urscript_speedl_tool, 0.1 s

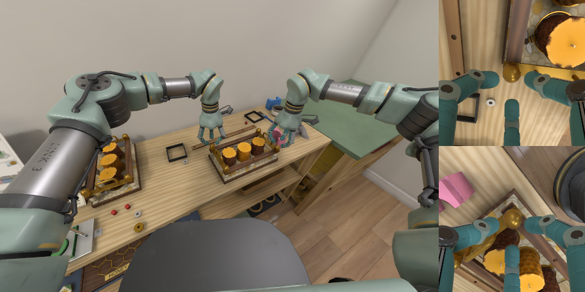R 256 427 453, 0 100 0, -69 0 -73, 33, tips 0 -24 147, 21 12 146, -21 12 146. L -32 427 459, 0 100 0, 90 0 -44, 32, tips 0 24 146, 21 -13 146, -21 -12 146. Base. Head -4 45. Camera 552, 0 71 70, 100 0 0

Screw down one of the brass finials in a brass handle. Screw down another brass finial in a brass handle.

speedl(in_tool([-0.002, -0.001, -0.072, 0.00, 0.00, 0.00]), a=5) # right
rq_move(196) # right
set_thumb([0.000, 0.000, 0.000]) # right
set_index([0.000, 0.000, 0.000]) # right
set_middle([0.000, 0.000, 0.000]) # right
speedl(in_tool([0.000, 0.000, -0.080, 0.00, 0.00, 0.00]), a=5) # left
rq_move(198) # left
set_thumb([0.000, 0.000, 0.000]) # left
set_index([0.000, 0.000, 0.000]) # left
set_middle([0.000, 0.000, 0.000]) # left
set_base([0.000, 0.000, 0.00])
set_head([0.00, 0.00])
